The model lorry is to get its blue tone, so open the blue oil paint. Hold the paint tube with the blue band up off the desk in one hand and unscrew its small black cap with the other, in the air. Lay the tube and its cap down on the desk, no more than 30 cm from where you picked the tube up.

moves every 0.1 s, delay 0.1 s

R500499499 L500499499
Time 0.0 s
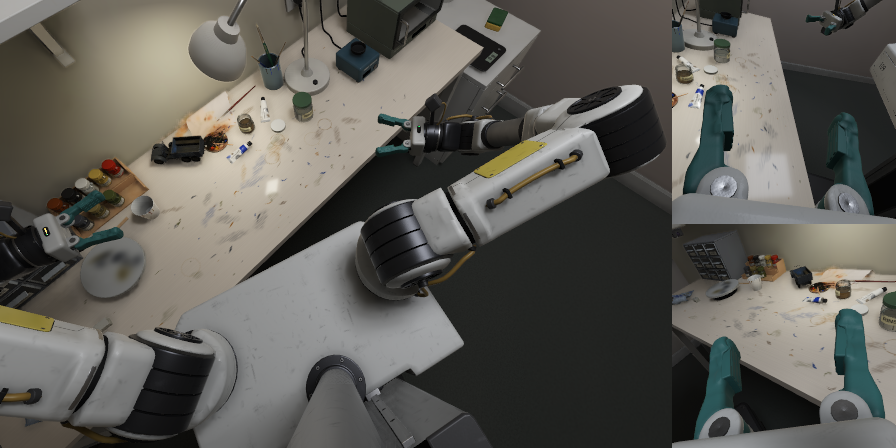C568 R523646362401509510510497599072e581578311 L401628308580514559559499419072e401557256

R499500499 L501501501
R497500498499500500500 L502503504499500501500
R490501497496499499500 L505508512498499504500
R481503495492499499500 L509515523497498508461
R473505493489499499500 L513523533495498511500
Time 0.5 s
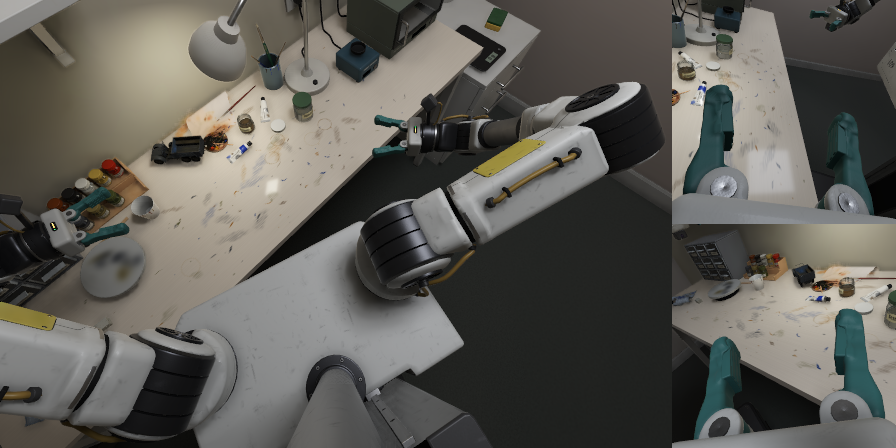C568 R520647362401510509509501600072e581577312 L403631312579518559560499420067e402557258

R469506492487499499460 L515527539494497513500
R468506492486498498460 L516528541494496514500
R467506492486498498467 L516528541493496515500
R467505491486498498500 L516528541493496515500
R466505491486498498500 L517528542493496515500
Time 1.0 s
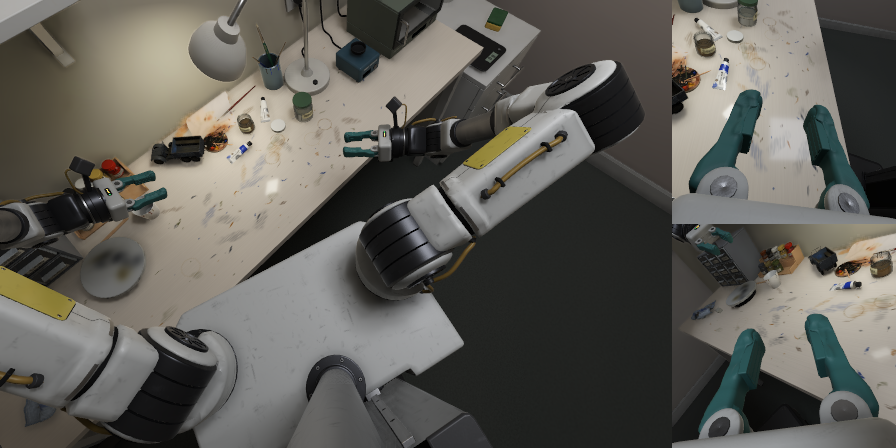C568 R504650358401514504507525597032e577577318 L411645332569542559563505423033e405559267

R467506491486498498500e491505516 L516528542493496515500
R467506491485498498500e491507516 L516528542494496515500
R467506491486498498500 L516528542494496515500
R467505491486499499500 L515528542493496515500
R467505491486499499500 L515527542493496515500
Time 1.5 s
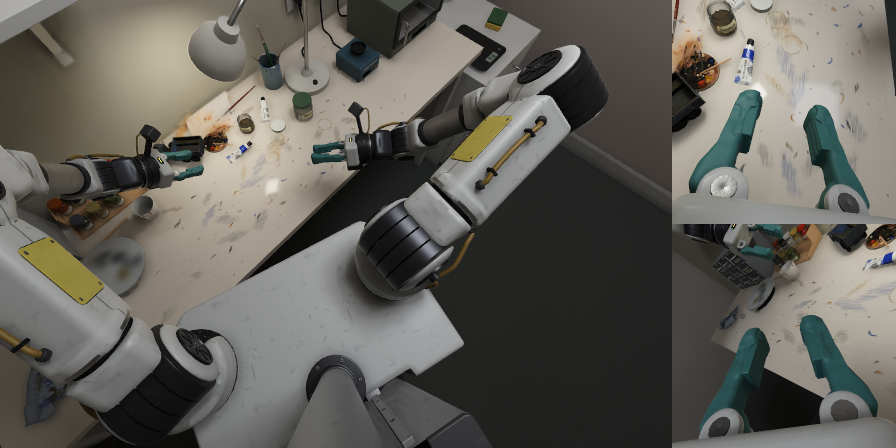C568 R486654353402517496504549587025e571579327 L419661355552564556565512425033e410564280

R467505492486498498500 L515527541494496515500
R467506491486498498500 L516528542494497515500
R467506491486498498500 L515527542494496514500
R469505492487499498500 L514525539494496514500
R471504492488499498500 L513523535495497513500
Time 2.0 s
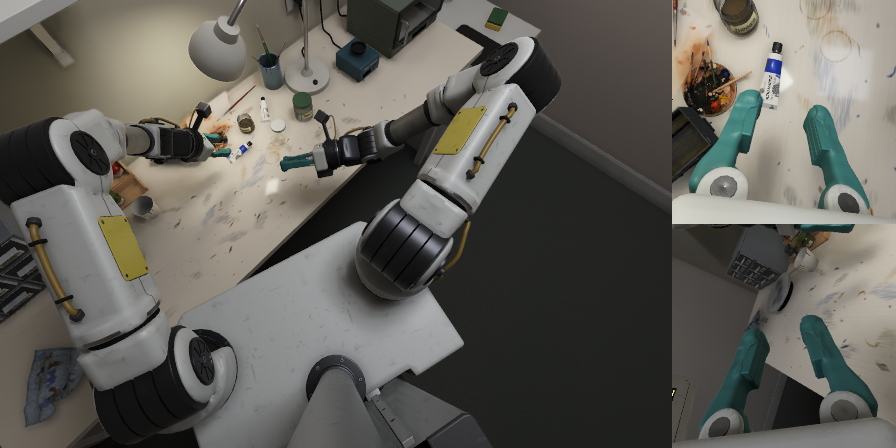C568 R468657349402517488503570571025e563584337 L427676377531581549565519427033e423575297

R479503494492499499500 L511516526497498510500
R488501496495499499500 L507508515499498506500
R495500498 L503502507500499503500
hold
hold
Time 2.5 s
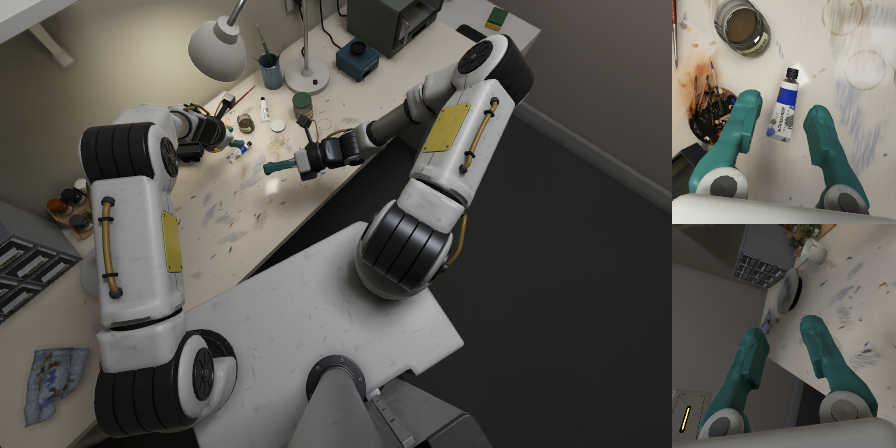C568 R461659348403518484504578563025e557587342 L431682387520586546564524427033e437585305

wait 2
R500499498 L499499498
R499498497
L499498498
L499498498
R500499499
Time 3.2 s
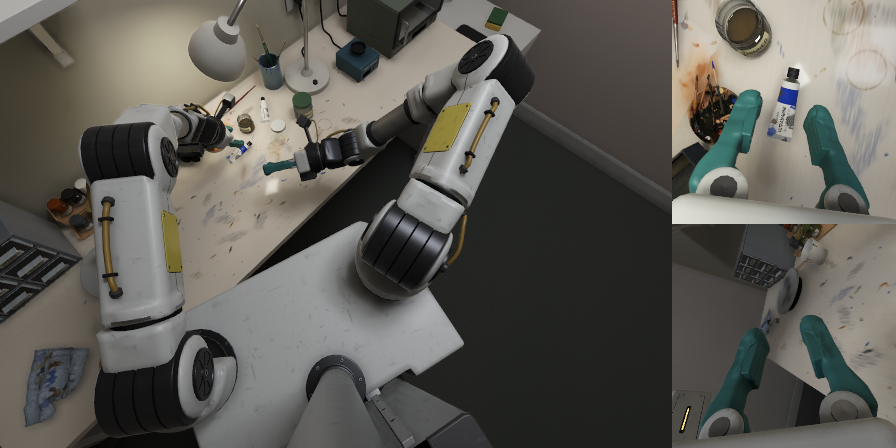C568 R460659347403518485504577563025e557587342 L431682386520586546564524427033e437585305

hold
R500499499498501500500 L500500499
R500499499488503498500e500501500 L500503499
R500499498476504496500 L500509499
R499499498461507494500 L499519499500499500500
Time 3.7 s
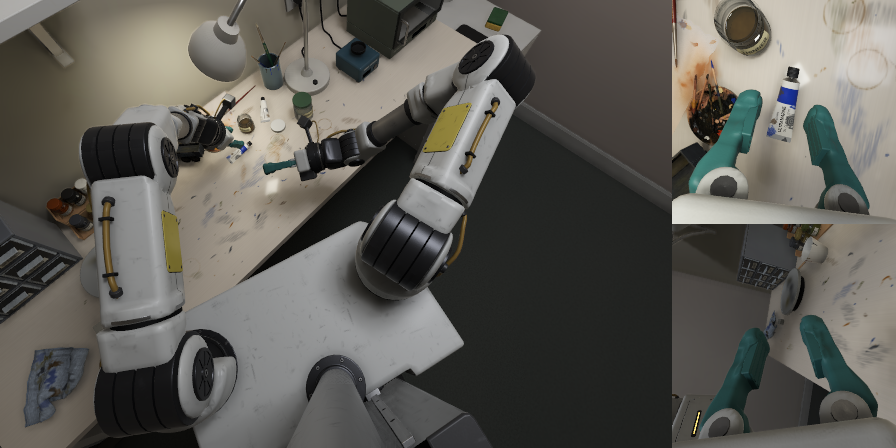C568 R461658347403518485507584554025e557587342 L431683386520586546564524427033e436585306

R499500499451509492500 L499527498
R499499499446510491500 L499528499
R500499499445510491500e487491503 L500525499
R500499499445510491500 L501517498
R500499499445510491500 L501509497500499500500
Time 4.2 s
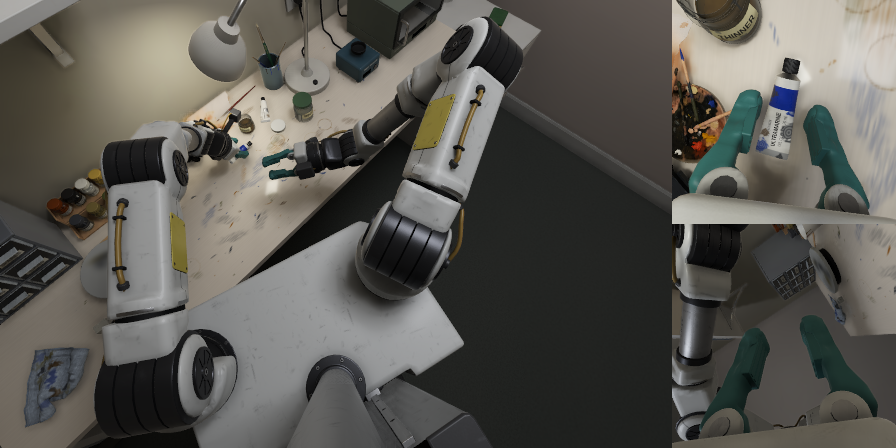C568 R461659347403518485522591466025e550582343 L431696386520587546565524428033e435596308

R499499499445510491500 L503504496498499498500
R499499498446510491500e490496501 L506502494495500496500
R500499499445510491500 L510502491492500493500
R500499499447510492500 L512503489491500492500
R500499499458508493500 L509502490493500493500
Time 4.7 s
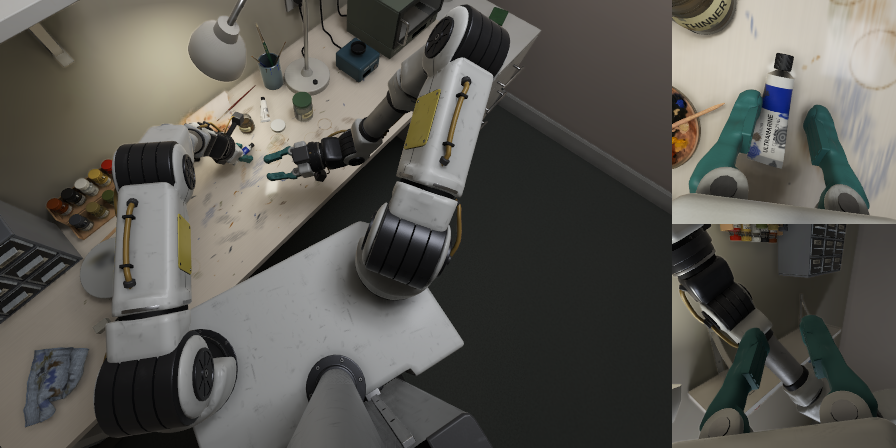C568 R461658347403518485518516403025e544578344 L434698384525589539567513427033e436598308

R499499498470506495500 L506502493495500496500
R499499498484503497500 L503501496
L502500497499501499500
L501500498
hold
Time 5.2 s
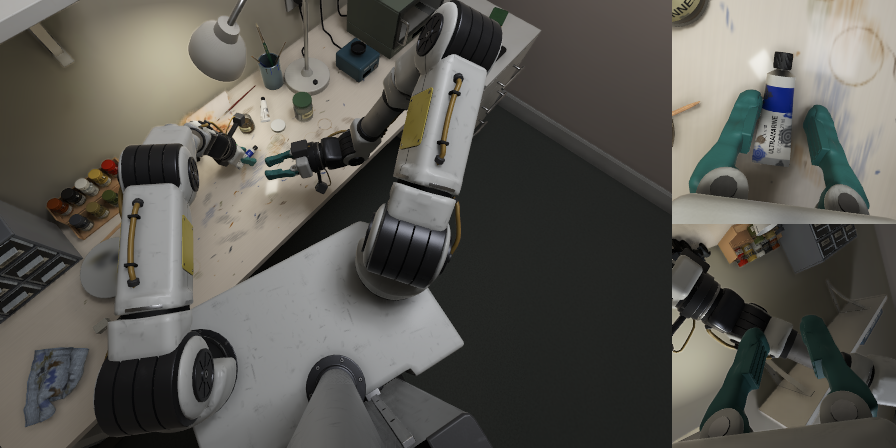C568 R461658347403518485511478403025e541577344 L436699382530589533567505426032e437600309

hold
L499500500501496500500
L499500500501493500500
R500500499 L499501501500492500500
L499501501500492500500
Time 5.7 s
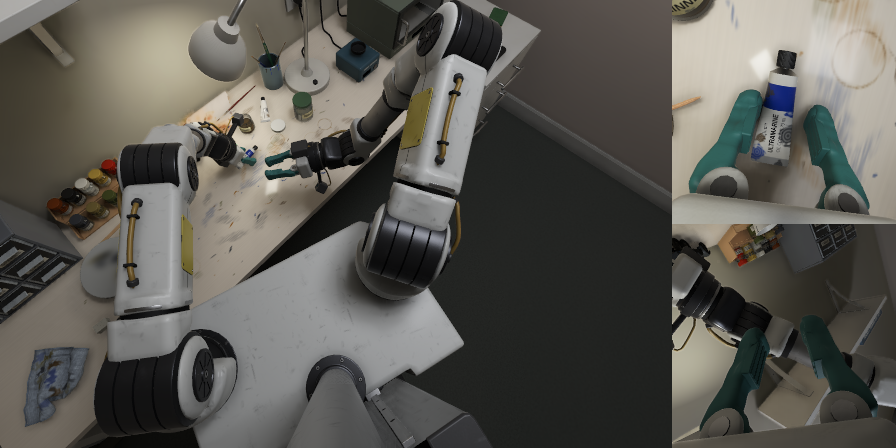C568 R461658348403518485511479403025e541577345 L436699382529589535571505430033e437599309

L499501501
hold
hold
L500501500501499501487
hold
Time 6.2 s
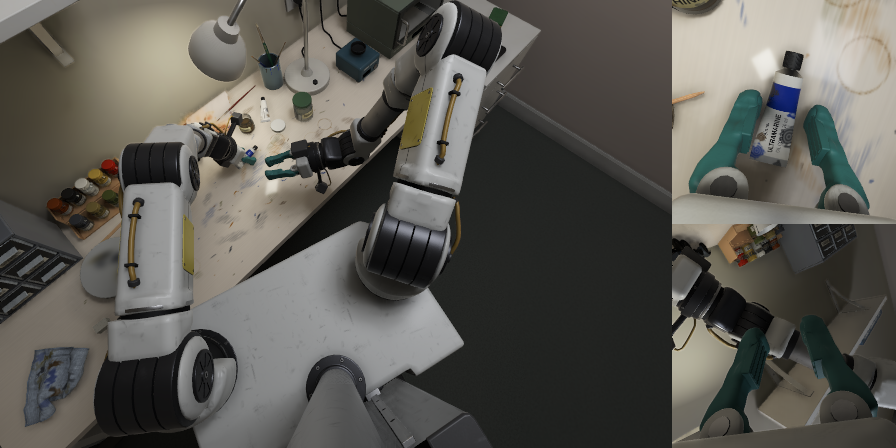C568 R461659348403518485511479403025e541577345 L436699383527589536575504434033e438599309

hold
hold
hold
L500500500500500500495
hold
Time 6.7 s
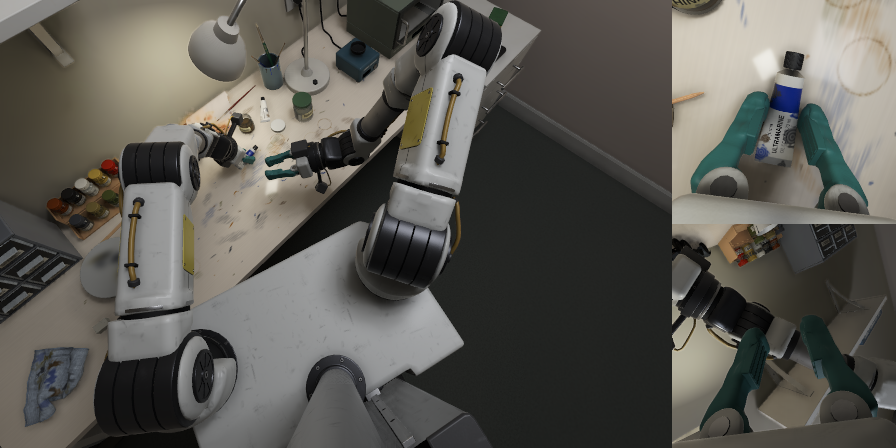C568 R461659348403518485511478403025e541577345 L436699383526589537575505435022e438599309

hold
hold
L499500499501500500507
hold
hold
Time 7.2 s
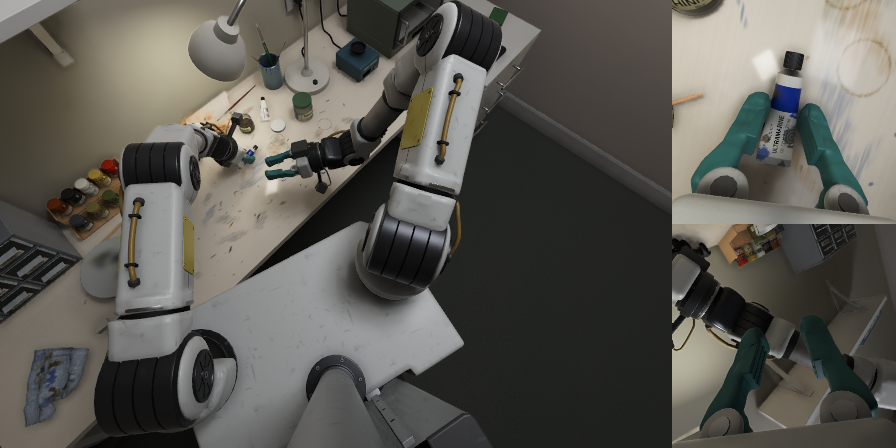C568 R461659347403518485511479403025e541577344 L436699383526589537575505435021e438599309

hold
hold
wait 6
R500499499490502499500 L499498499
R500499499478504497500 L499494499
R499499499465507494500e497498500 L500485499
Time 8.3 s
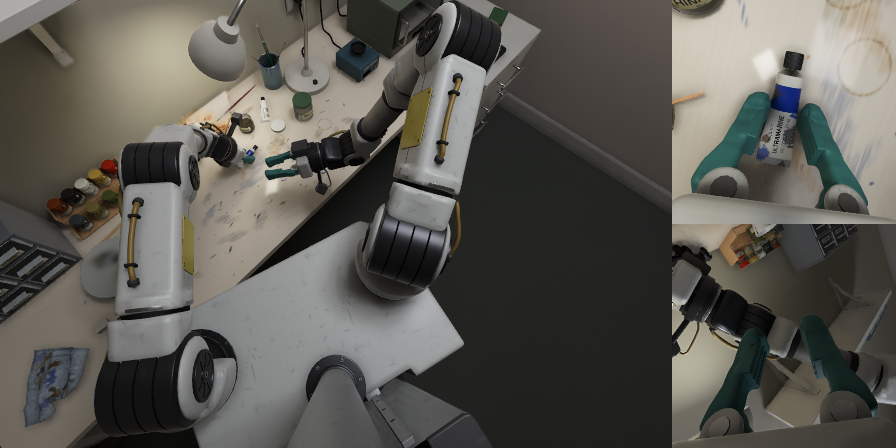C568 R461659347403518485509469405025e541577344 L436699383526589537575505435021e438598309

R499499498456508493500 L500477498
R500499498452509492500 L501472496500502500500
R500499499451509492500 L502471492501504500500
R499499499450510492500 L505472483503509501500
R500500499450510492500e496499501 L507474474505514501500
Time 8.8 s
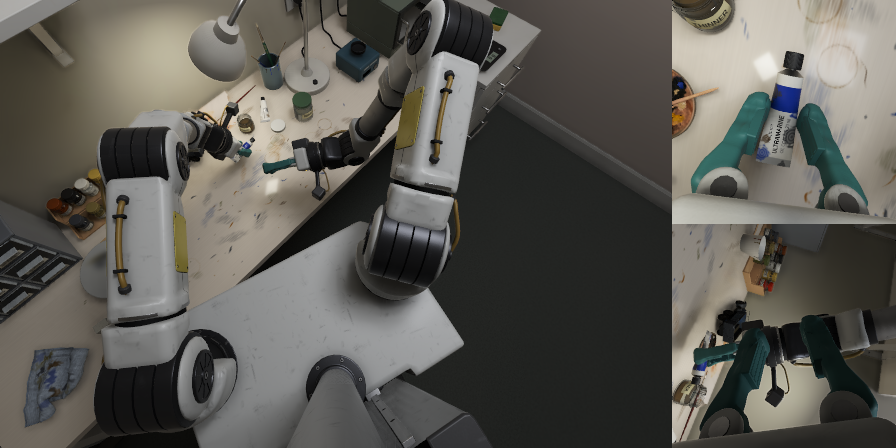C568 R461658347403518485490410458025e537575344 L436687380527589538573507432021e439588307

R500499498451509492500 L510475468506518501500
R500499499451509492500 L510476465506519501500e481468480
R499499499450510492500 L511476464506520501500
R499499498452510492500 L510476464506520500500
R500499498460508494500 L511476463506520501500
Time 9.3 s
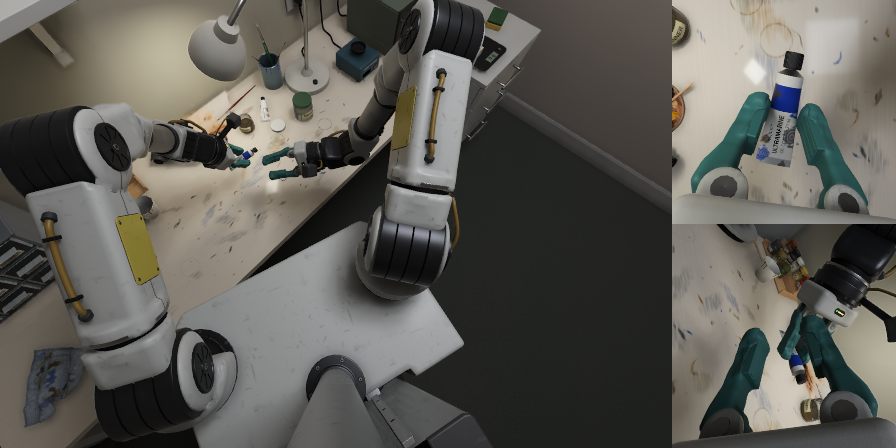C568 R461658347403519485476415547025e535574344 L442674364537585537548517414021e432570297

R500499499471505495500 L511477464506519501500
R500499499484503497500 L510478466506519501500
L508480470505517500500
R500500499 L506486478504512500500
L504492487502507500500
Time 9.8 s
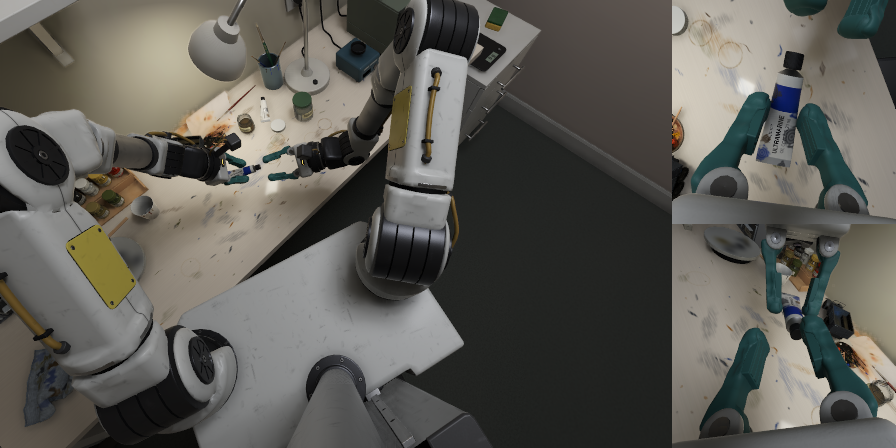C568 R461658347403519485476438575025e533573344 L446663348546582533519527406021e428557286

R500499499500500500500
R500499499
hold
hold
R498500499e503503502
R496501499
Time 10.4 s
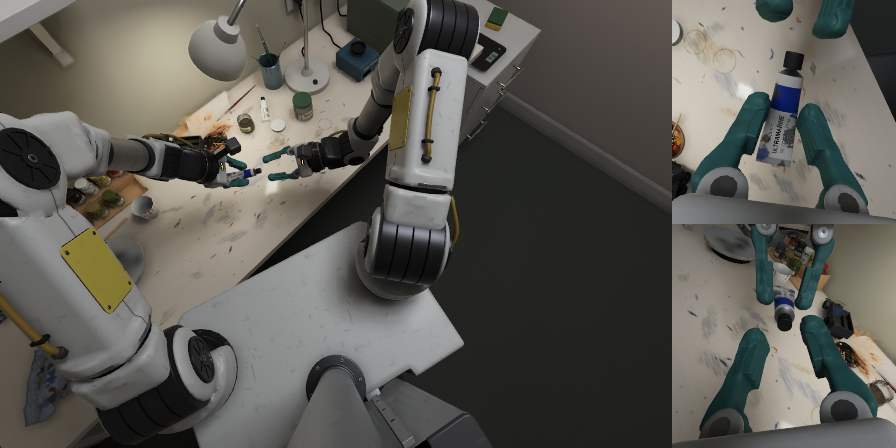C568 R461658347403519485476438575025e533574344 L447662346547582532515528405021e428556284

R492502498
R488502497
R488502498
R490502498
R494501498
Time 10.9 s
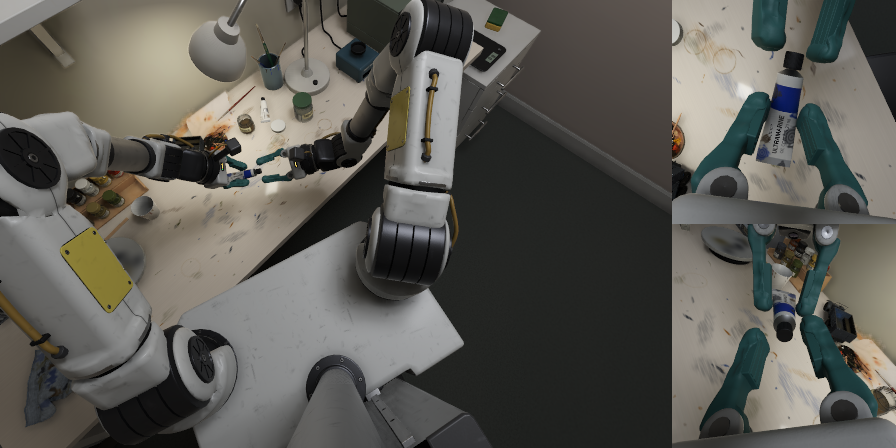C568 R456660347403519485476439575025e532576346 L447663346547582532515528405021e428556284

R497500499
R499500499
hold
hold
R500499499500500499483
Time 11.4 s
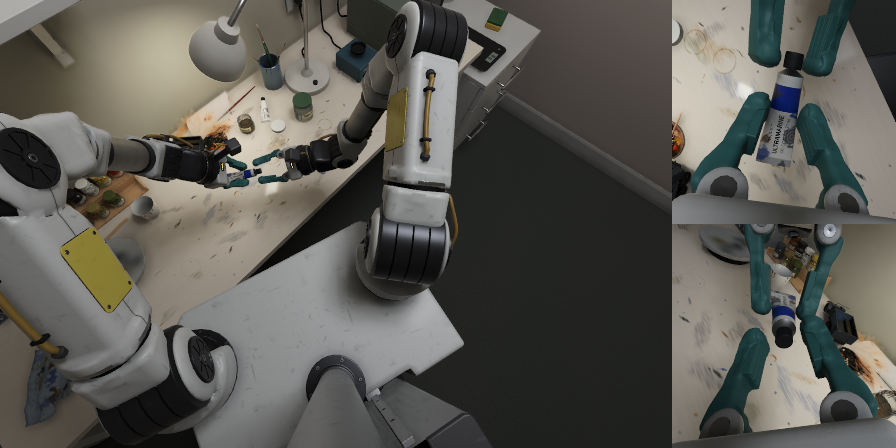C568 R454661347403519485476438575025e531577346 L447663346547582532515528405021e428556284

hold
hold
hold
hold
hold
R500499499501500501500
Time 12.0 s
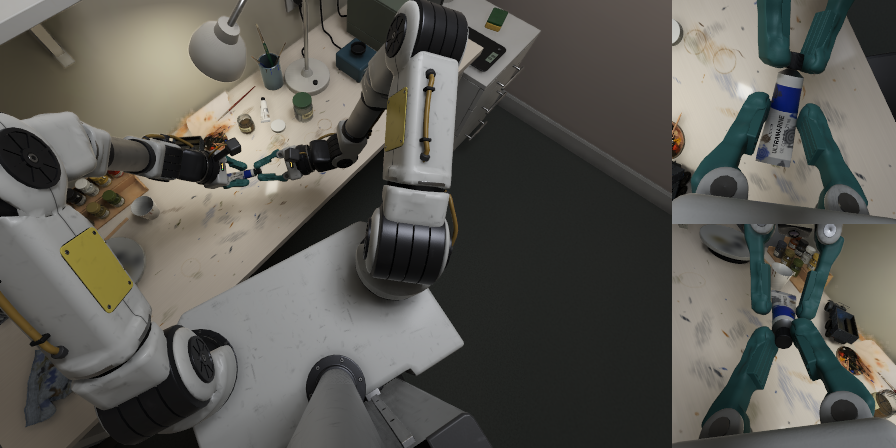C568 R454661347403520485476439575011e531577346 L447663346547582532515528405021e428556284

R500499499507499501490
R500499499515497502500
R500499499525495504500 L500499498
R500499499535493506500
R500499499545491507500
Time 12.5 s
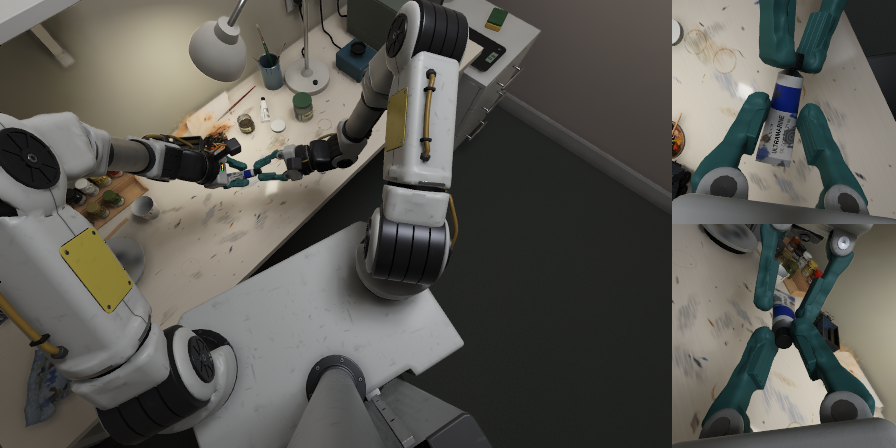C568 R454661347403519485475420555011e531577346 L447663346547582532515528405021e428556284

R500499499551489508500e505502500
R500500499555488508500
R501499499556489509500
R501499499556489509500
R500500499556489509500e506504501
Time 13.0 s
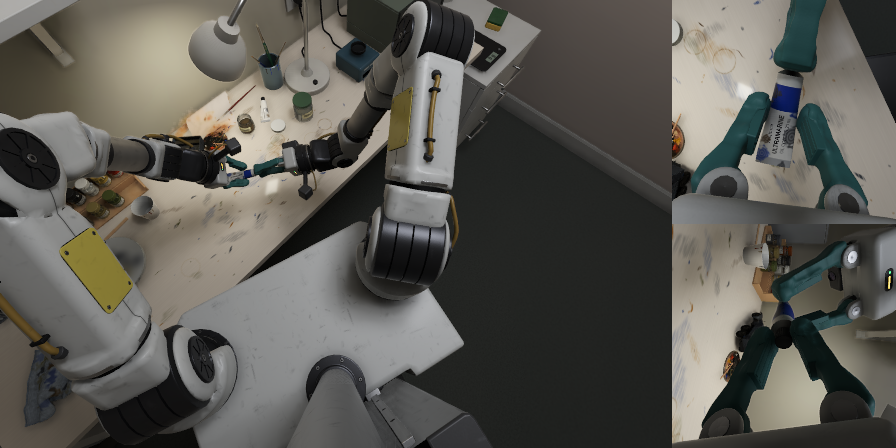C568 R455660347403519485488408462011e533577346 L447662346547582532515528405021e428556284

R500500499555489508500
R500499499555489508500
R500499499556489508500e506502500
R500499499556488508500
R501499499555489508500
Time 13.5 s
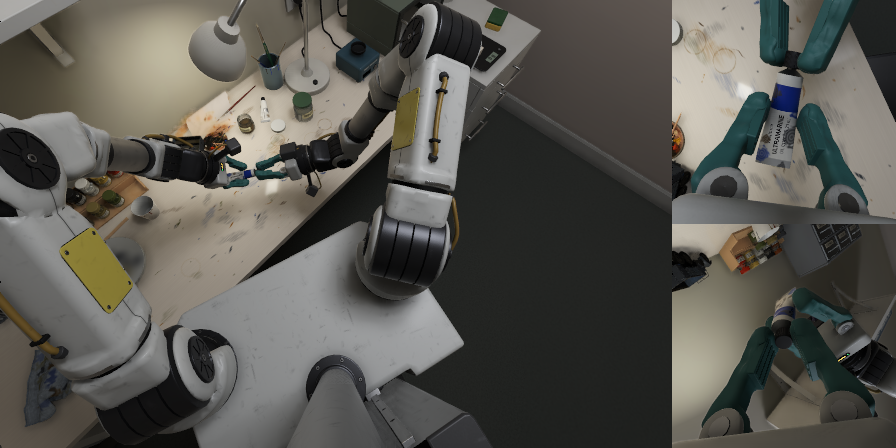C568 R455661347403520485512483402011e536579346 L447662346547582532515528405021e428556284

R500499499556489509500e508504500
R500500499556489509500
R500499500556488509500
R500499500556488508500e508505500
R500499499556489509500 L500499499500500500510
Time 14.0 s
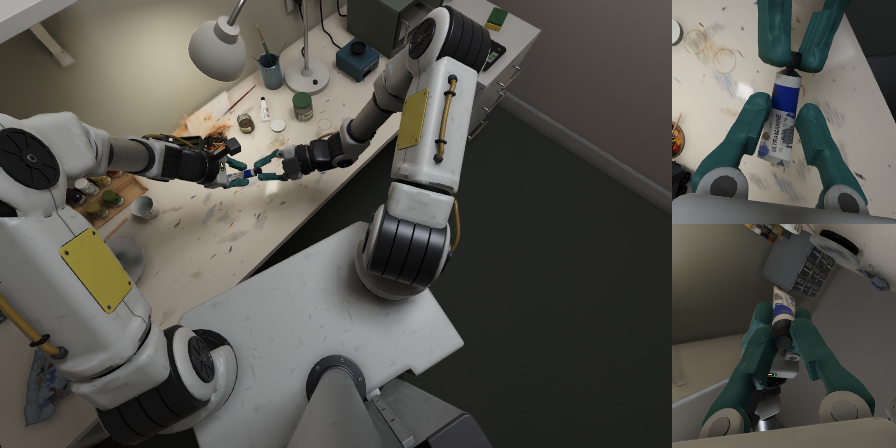C568 R455661347403520484526574438011e539580346 L447662346547582532515528405019e428556284

R501499498556489509500
R501499498555489509500
R500499499555488509500e511506499
R500499499555488509500 L499499499500500500490
R500499499556488509500 L500499499500500500490
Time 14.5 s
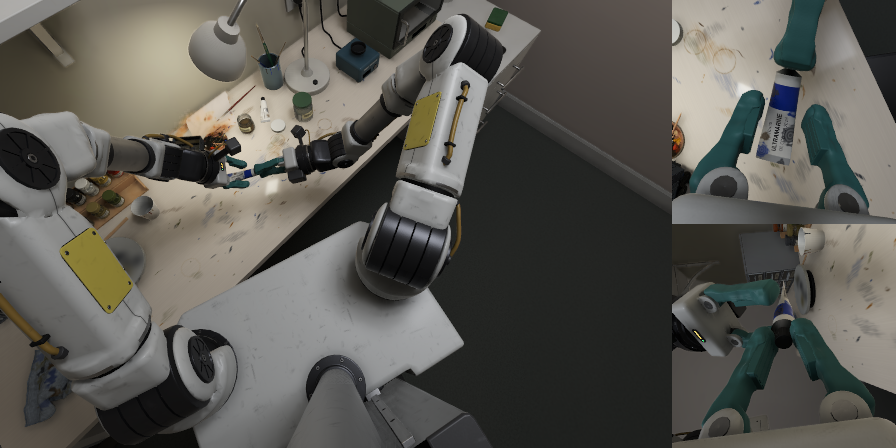C568 R455661347403520485514593535011e544583346 L447662346547582532515528405029e428555284

R500499499554489509500
R500499499535493506500
R500499499
hold
R500499499500500500500 L500499499500500500509
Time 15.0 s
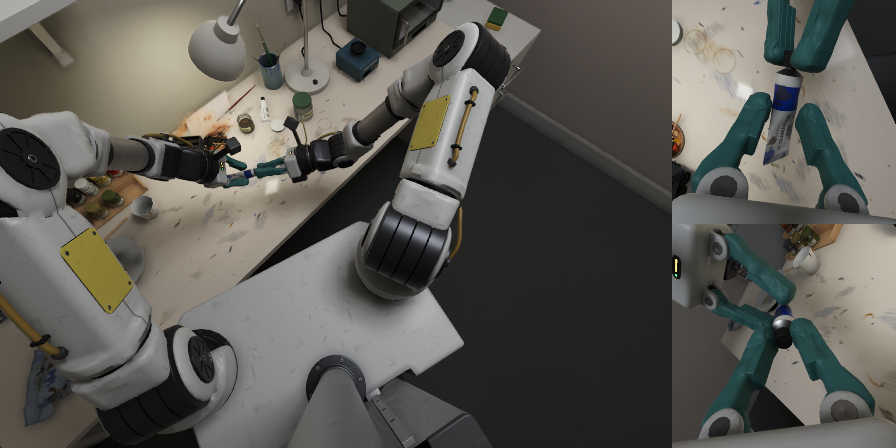C568 R455660347403520485499556583011e548585345 L447662346547582532515528405019e428556283

hold
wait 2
L500500499500499500500
R500499499493501499500 L501500499500497499500
R500499499484503497500 L503500499499495498500
R499499499471506495500 L504501500499494498500
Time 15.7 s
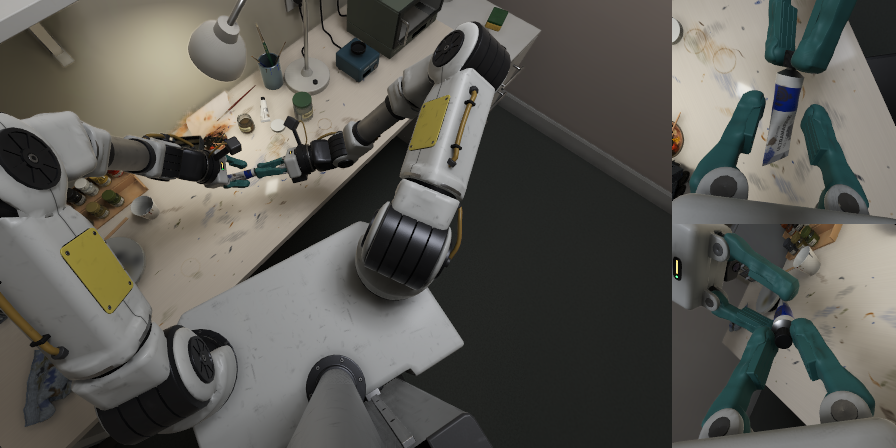C568 R455660347403520485499559580011e548585345 L447662346547582532517528405028e428556284

R499500498460508494500 L504501500499494498500
R500499498461508494500 L503500499499495499500
R500499499470507495500 L502500499500497499500
R500499499482504497500
L500499499500499500500
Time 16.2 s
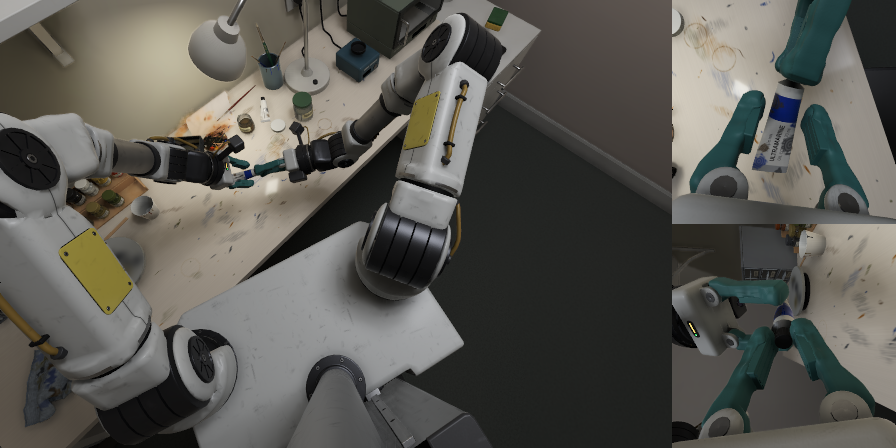C568 R455660347403520485514593533011e544582346 L449663346546581535526525407028e428556284

R500499499498500500500
hold
hold
L500499499500500500490
hold
hold
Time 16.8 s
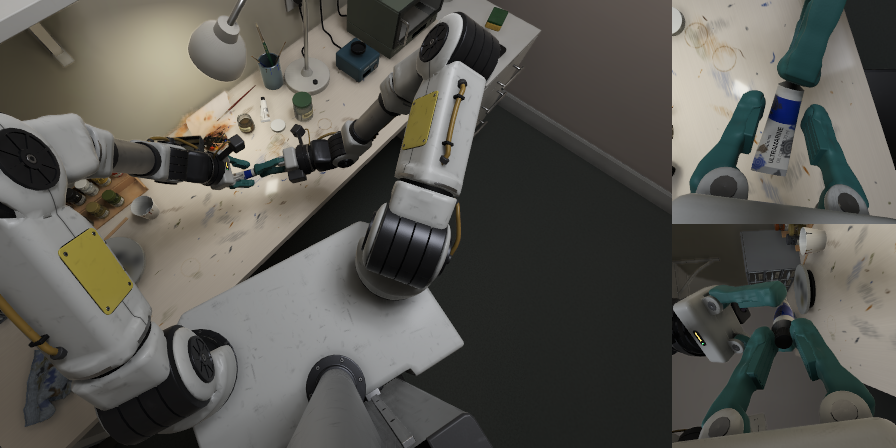C568 R455660347403520485515595526011e543582346 L449663346546581535527525407028e428556284

hold
hold
L500500499500500500496
hold
hold
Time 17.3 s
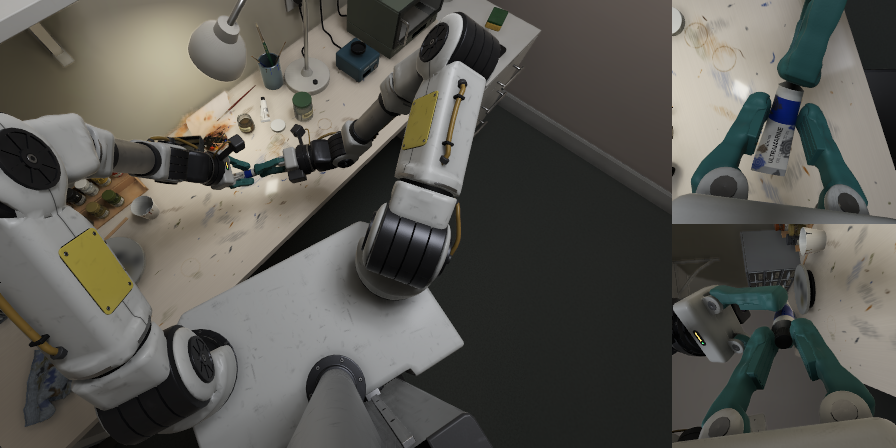C568 R455661347403520485515595527011e543582346 L449663346546581535527525407020e428556284

hold
hold
R500499499500500500514
hold
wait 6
R500499498489503498500e501501500
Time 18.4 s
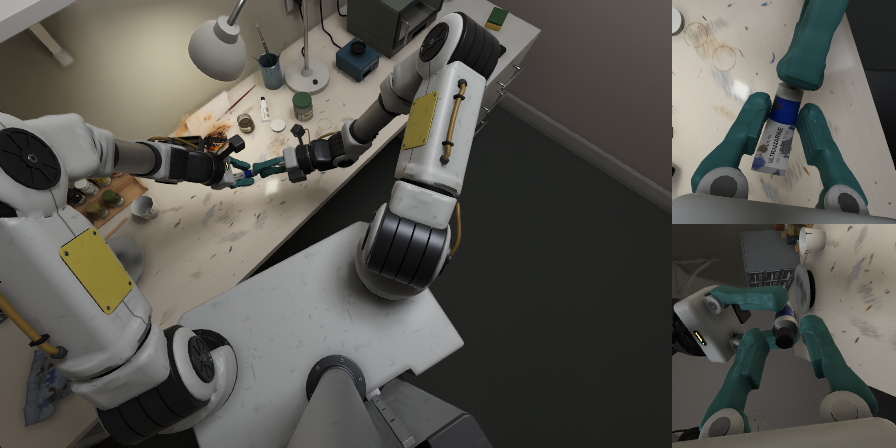C568 R455660347403520485515595526025e543582346 L449663346546581535527525407020e428556284

R500499498477505496500 L500498499501501501500
R500499499462508494500 L499498499501502502500
R500499500451510492500 L499498499500503503500
R500499499446511491500e492496500 L499498499500503503500
R500500499445511491500 L500498500500502503500
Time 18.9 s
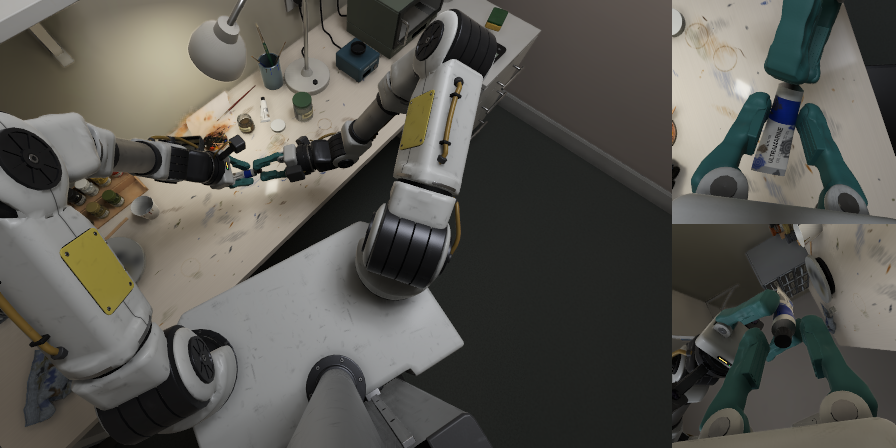C568 R455660347403520485523594475025e541581346 L449663346545582535524526407020e429555284

R500499499445511492500 L500499500500501502500
R500499499445511491500 L500499499500501502500
R500499499445511491500
R500499498445512491500e495498500
R500499498445512491500 L500499499
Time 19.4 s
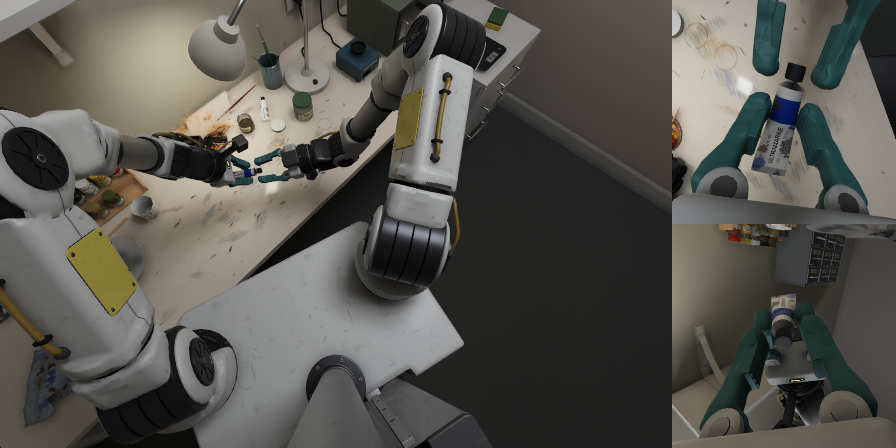C568 R455660347403520484520525405025e537578346 L449662347543584533521527406020e431555283

R500499499444511491500
R500499499444511492500
R500499499444512491500e496500500
R500499499445511491500
R500499499445511491500
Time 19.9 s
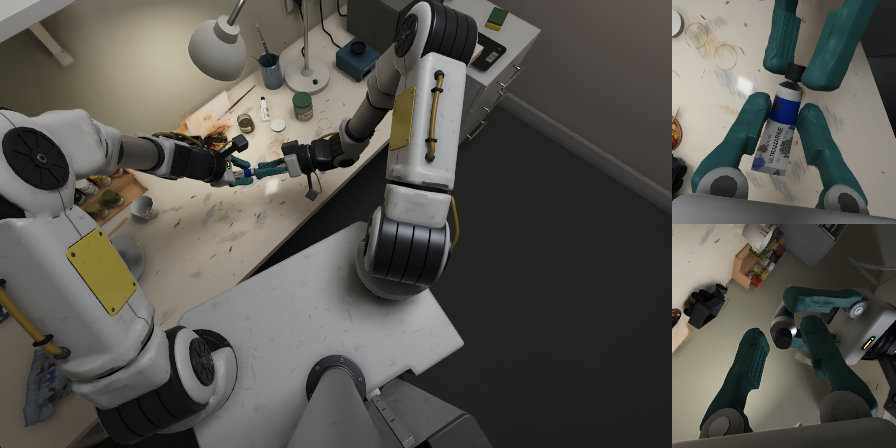C568 R455660347403520485497431428025e534577346 L449662347543584533521527406020e431555284

R500499499445511491500
R500499499445511491500
R500499499445512491500e498502501
R500500499445512491500
R501500499445512492500
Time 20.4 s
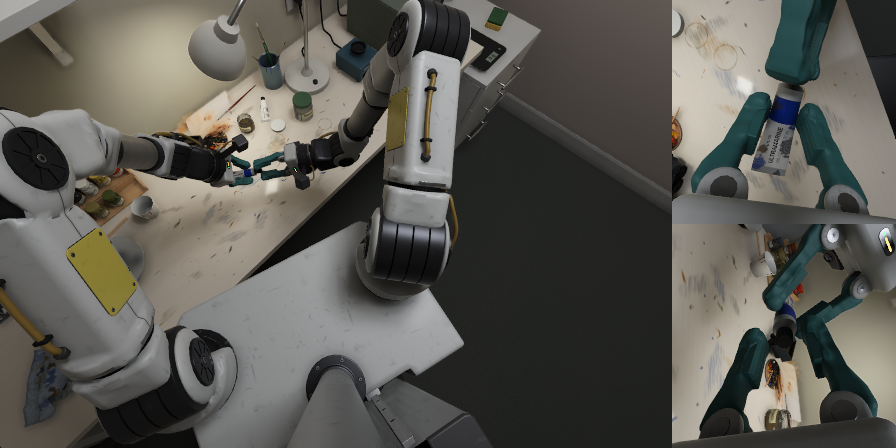C568 R455660347403520484477405521025e531576346 L449662347543584533521527406020e431555284

R500499499447511492500
R500499498456509493500
R500499499468506495500
R500499499482504497500
hold
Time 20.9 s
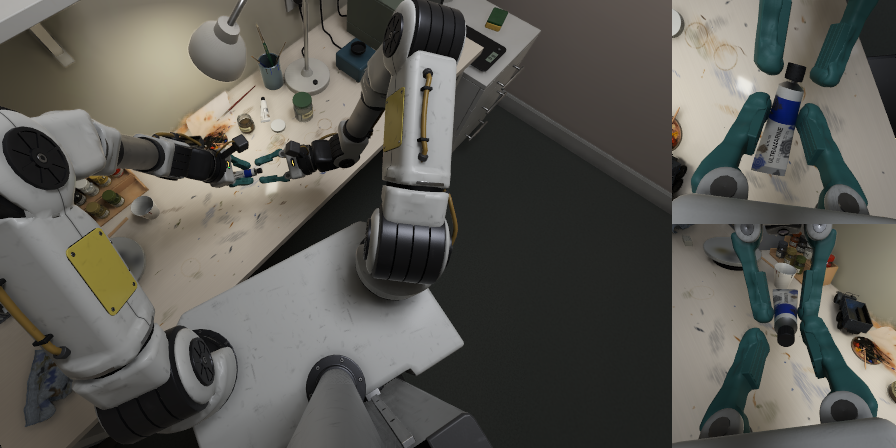C568 R455661347403520485477456587025e530576346 L449663347543584533521527406020e431555284

hold
R500499499500500500483
hold
hold
hold
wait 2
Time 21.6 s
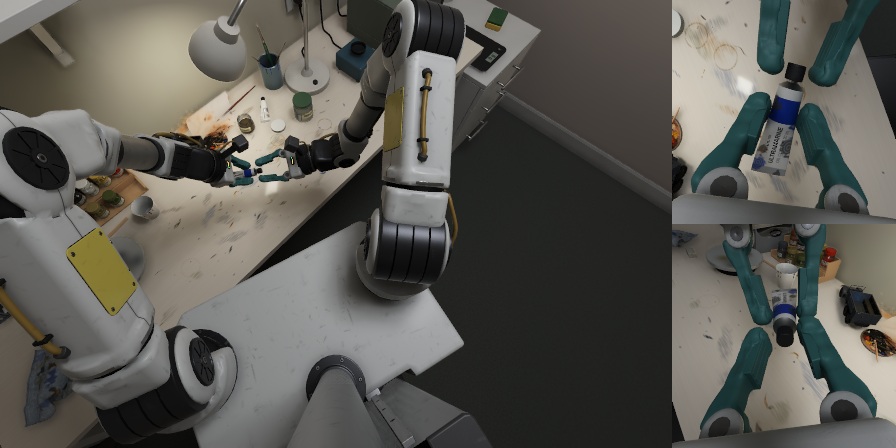C568 R455661347403520485478462590012e529576346 L449663347543584533521527406020e430555284

R500499499502499501495
R500499499511498502500
R500499499523496504500e504502500
R500499499538492506500
R500499499549490507500
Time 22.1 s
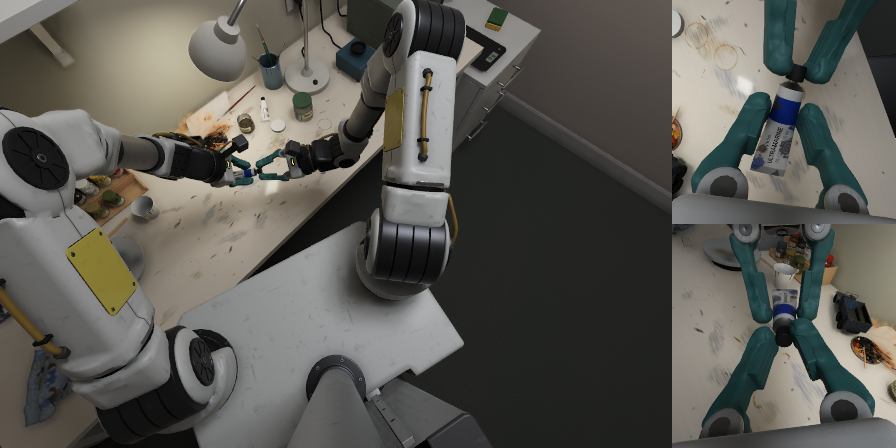C568 R455660347403519485477447582011e530576346 L449662347543584533521527406020e431555284

R500499499553489508500e505502501
R500499498553489509500
R500500499554489509500
R500500499554489508500
R500499499555489508500
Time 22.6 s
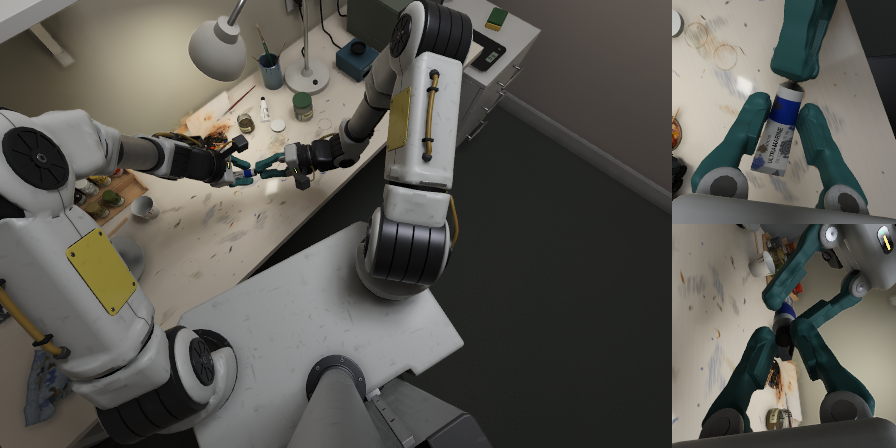C568 R455661347403519485480402502011e532577346 L449663347543584533521527406020e430555284

R500499498555489508500e506501500
R500499498555489508500
R500500498555488508500
R500500499554488508500
R500499499555489509500e507503500
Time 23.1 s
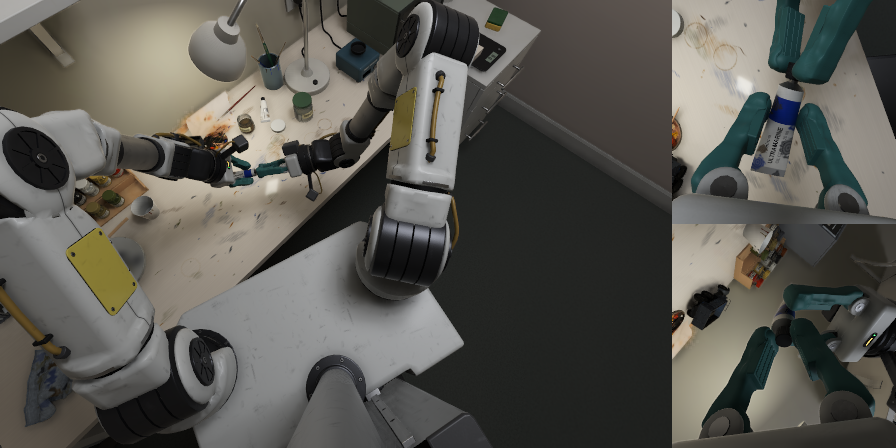C568 R455661347403520485502445417011e534578346 L449663347543584533520527406020e430555284

R500499499554489509500
R500499498554489508500
R500499499554489508500e508503500
R500499499555489509500
R500500499555489509500
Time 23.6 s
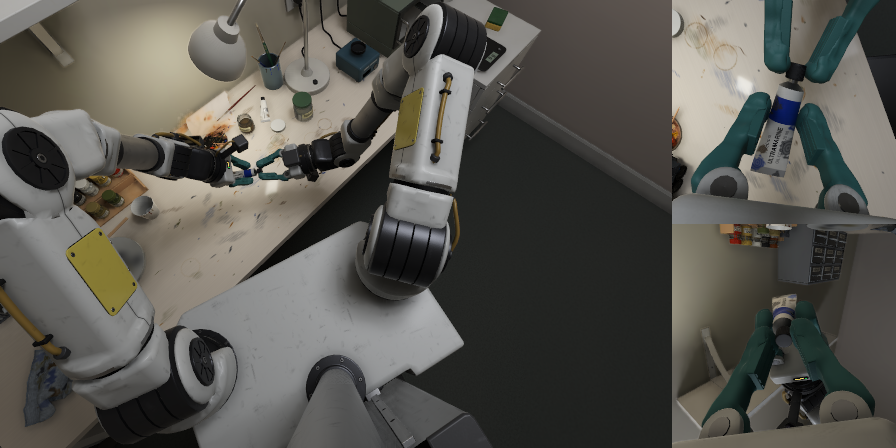C568 R456660347403520485522540411011e538579346 L449662347543584533521527406020e430555284

R500499498555489508500
R500499498555489508500e509504499
R500499498555488508500
R500500499554488508500
R500500499555489509500e511508500
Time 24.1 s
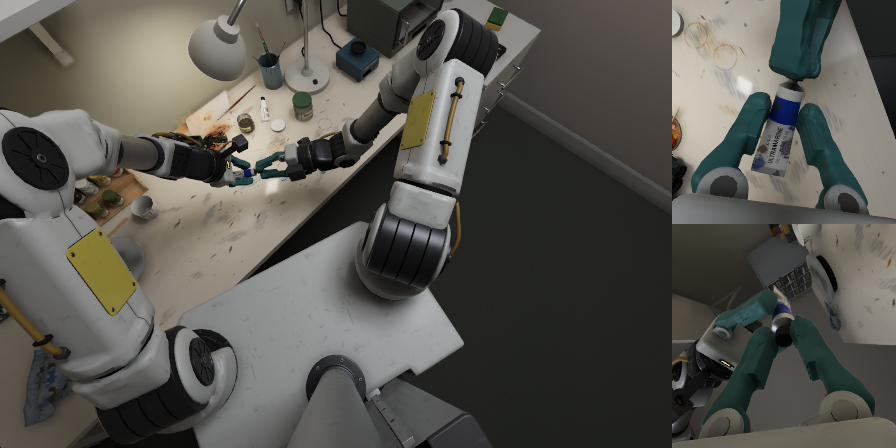C568 R456660347403520485522597490011e542581346 L449662347543584533521527406020e431555284

R500500499555489509500
R500499499554489508500
R500499499554489508500e514507498
R501499499554489509500
R501499499555489509500
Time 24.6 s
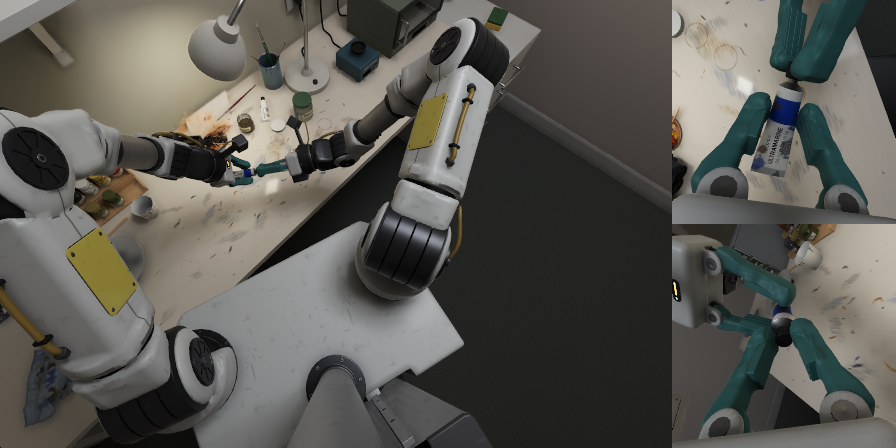C568 R456660347403520485501562578011e548584345 L449662347543584533521527406020e431555284

R501499499553489508500e515511497
R501500498543491507500e525522494
R502499498532493505500e536533488
R502499499518496503500
hold
